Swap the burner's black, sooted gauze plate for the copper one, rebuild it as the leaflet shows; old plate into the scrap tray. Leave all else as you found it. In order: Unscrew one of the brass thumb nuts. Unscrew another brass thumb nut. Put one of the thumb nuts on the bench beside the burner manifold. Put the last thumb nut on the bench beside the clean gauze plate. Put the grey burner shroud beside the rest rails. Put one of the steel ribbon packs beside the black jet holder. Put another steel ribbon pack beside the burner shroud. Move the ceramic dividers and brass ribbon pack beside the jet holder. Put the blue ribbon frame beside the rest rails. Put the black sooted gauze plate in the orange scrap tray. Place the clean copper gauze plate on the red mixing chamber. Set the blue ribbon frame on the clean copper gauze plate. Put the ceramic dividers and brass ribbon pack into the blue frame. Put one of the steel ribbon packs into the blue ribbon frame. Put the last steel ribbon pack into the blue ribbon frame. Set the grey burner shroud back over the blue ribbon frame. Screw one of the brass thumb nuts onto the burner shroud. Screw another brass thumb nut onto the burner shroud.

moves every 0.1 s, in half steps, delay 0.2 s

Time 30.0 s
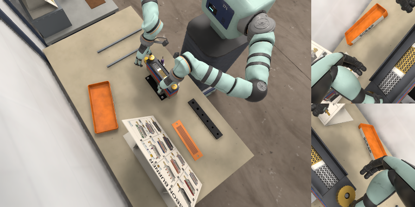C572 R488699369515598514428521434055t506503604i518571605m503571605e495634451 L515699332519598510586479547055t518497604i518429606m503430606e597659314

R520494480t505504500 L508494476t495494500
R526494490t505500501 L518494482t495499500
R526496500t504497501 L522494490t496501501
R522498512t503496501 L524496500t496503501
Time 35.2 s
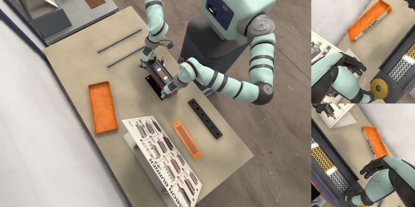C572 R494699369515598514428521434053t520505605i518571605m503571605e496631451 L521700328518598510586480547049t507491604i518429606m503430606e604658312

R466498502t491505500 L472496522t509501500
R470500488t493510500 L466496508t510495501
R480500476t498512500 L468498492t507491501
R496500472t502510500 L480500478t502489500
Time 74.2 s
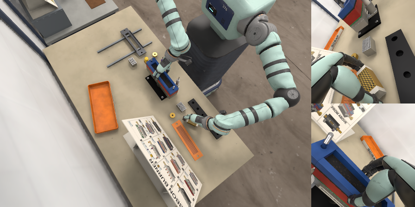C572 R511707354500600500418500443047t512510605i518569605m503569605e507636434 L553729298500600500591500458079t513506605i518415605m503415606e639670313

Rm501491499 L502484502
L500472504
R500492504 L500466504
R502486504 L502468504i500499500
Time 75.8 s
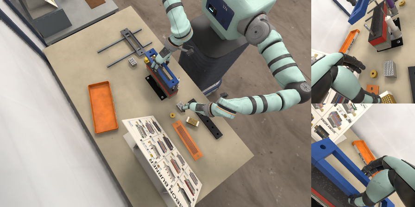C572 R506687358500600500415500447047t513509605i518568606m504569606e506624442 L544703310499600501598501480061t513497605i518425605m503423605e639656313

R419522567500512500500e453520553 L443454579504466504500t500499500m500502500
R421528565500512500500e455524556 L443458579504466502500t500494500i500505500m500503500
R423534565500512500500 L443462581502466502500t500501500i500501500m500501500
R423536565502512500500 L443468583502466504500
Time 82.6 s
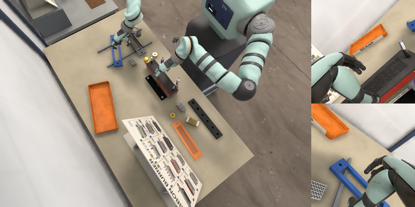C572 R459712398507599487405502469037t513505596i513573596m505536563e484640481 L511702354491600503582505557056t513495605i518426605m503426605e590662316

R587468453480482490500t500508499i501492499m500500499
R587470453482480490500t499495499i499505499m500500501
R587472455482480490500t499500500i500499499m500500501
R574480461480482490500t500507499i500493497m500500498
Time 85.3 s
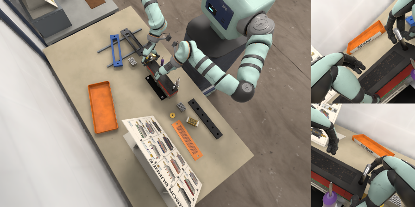C572 R497711374525590464418500443034t513507593i513572593m505536563e484650472 L511708354491600503582505557058t513495605i518426605m503425605e590666316

Rt500502498i500496498
R502496502t500506497i500494498
hold
Rt500503500i500497500m500500499
Ri500497501m500500498
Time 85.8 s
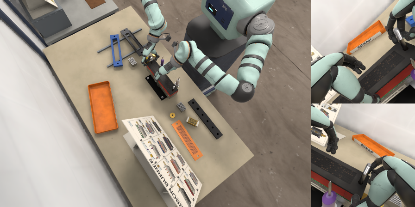C572 R497711374525590464418500443030t513510591i513569591m505536563e484650472 L511708354491600503582505557058t513495605i518426605m503425605e590666316

Rt500503500i501494499m500500497
R502496502t500505499
Rm500500498
R502494502
Rt500506499i501493499m500500498
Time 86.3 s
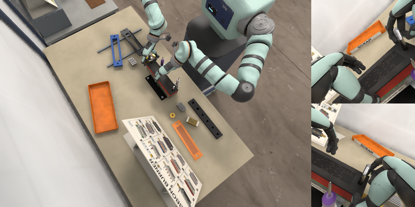C572 R497711374525590464418500443029t513510591i513568592m505536560e484649472 L511708354491600503582505557058t513495605i518426605m503425605e590666316

R502492500i501493498
R502490500t500507498i501492498m500500498
R502488502
R502486502t500508498i501490497m500501498
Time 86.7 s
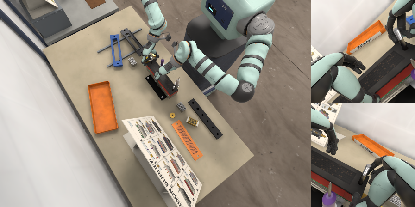C572 R497710374525590464418500443029t513511591i513569592m505536558e484649472 L511708354491600503582505557058t513495605i518426605m503425605e590666316

R502484502
R502482502t500509498i501489497m500501498
R502482500
Rt500511497i501487496
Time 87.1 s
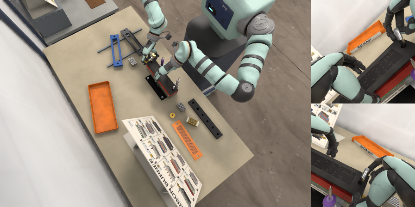C572 R497708374525590464418500443029t513511592i513569592m505537556e484647472 L511708354491600503582505557058t513495605i518426605m503425605e590666316

hold
R502496502t501512497i502486496m500500499
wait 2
R502492502
R502490502 Lt500498500i500503500m500503500
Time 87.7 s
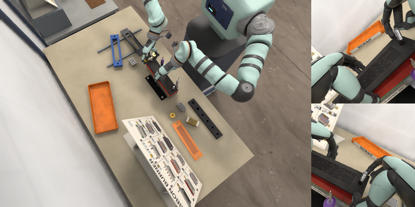C572 R497706374525590464418500443029t513511592i513569592m505538554e484646472 L511708354491600503582505557058t513495605i518426605m503425605e590666316

L502496502t500493500i500509500m500508500
Lt500489500i500512500m500512500
Lt500489500i500511500m500512500
Lt500501500i500501500m500499500
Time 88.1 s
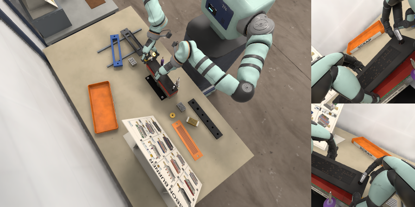C572 R497705374525590464418500443029t513511592i513569592m505538554e484646472 L511708354491600503582505557049t513492605i518431605m503430605e590666316

Lt500493499i500504499m500500499
Lt501485498i500508499m500502499
Lt501481497i500512498m500506498
Lt501483497
R500494500 L500490502498500498500t501482497i499515498m500508499
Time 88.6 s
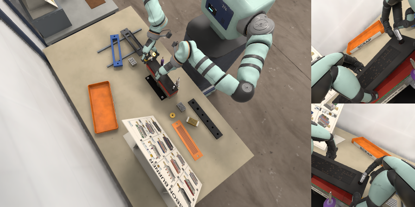C572 R497705374525590464418500443029t513511592i513569592m505538554e484646472 L511708354491600503582505557043t513488604i518433605m503433605e590666316

R502490500 L500486502494500498500m500507499
R502488502 L500484502494498498500t501484497i499514498m500506499
R502488502 L502484502496500498500t501484497i500514498
R502490502 L502490502498500498500
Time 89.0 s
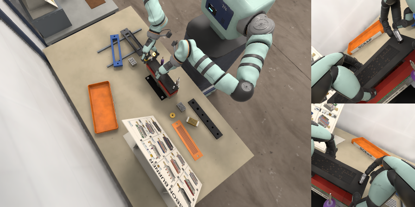C572 R497704374525590464418500443029t513511592i513569592m505538554e484645472 L511707354493600501582505558033t513484604i517436605m503440604e589664317

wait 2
L502494502
hold
R502490502 L502488502
R502482502 L502480502
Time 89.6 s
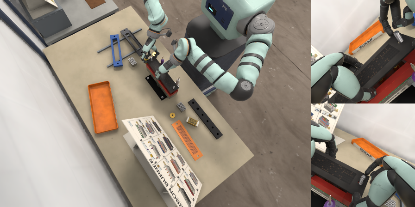C572 R497703374525590464418500443029t513511592i513569592m505538554e484645473 L511706354494600500582505558032t513484604i518437605m503441604e588663317

R502474502 L502472502
R502470502 L502468502
R502470502 L502466502
R502468502 L502464502
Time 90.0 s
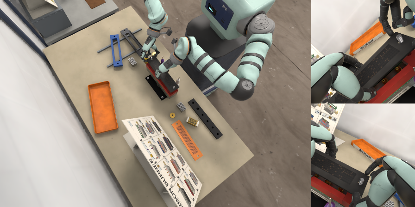C572 R497699374525590464418500443029t513511592i513569592m505538554e485642473 L511703354494600500582505558032t513484604i518437605m503441604e588661317

R500468502 L502464502
R500470502t499509498i501490498m500500499 L502466502
R502480502t500503499i501497499 L502478502
Rt500499500i500500501m500500501
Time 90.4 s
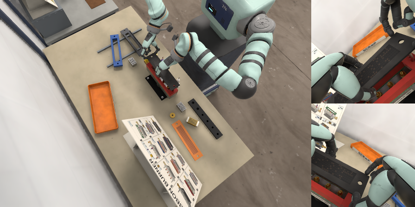C572 R497693374525590464418500443029t513511592i513569592m505538554e486638474 L511696354494600500582505558032t513483604i518437605m503441604e588656317

Ri500501502m500500501
Rt500498501i500503503
Rt500497502i500503504
R502496502t499496503i500503504
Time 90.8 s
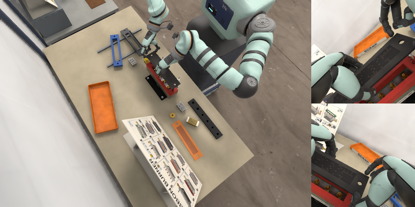C572 R497692374525590464418500443031t513510592i513570594m505538554e486638474 L511695354494600500582505558031t513482604i518437605m503441604e588656317

Ri500501501
R500496506t500497503m500500501
R488490522m500499502
R474482542502502502500t500499501i500501500m500499504 L502494502
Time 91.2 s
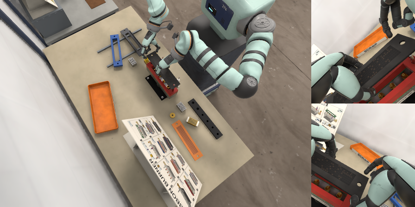C572 R497692374525590464418500443036t513506595i513573597m505538554e486638475 L511695354494600500582505558031t512482604i518437605m503441604e588656317

R465478556512506508500m500499506 L502486504
R465478558520510512500m500500505 L500480500t503486498
R480486538516508508500m500500504 L498486478
R494494512 L495498454
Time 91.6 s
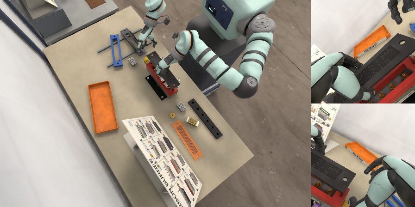C572 R490689383520592468416500445037t513505596i513573597m505536559e487633483 L511693354494600500582505558031t512482604i518437605m503441604e588655317

R500498500502500502500 L491510436500502502500
L489520430
L491524440
L495522454498500502500
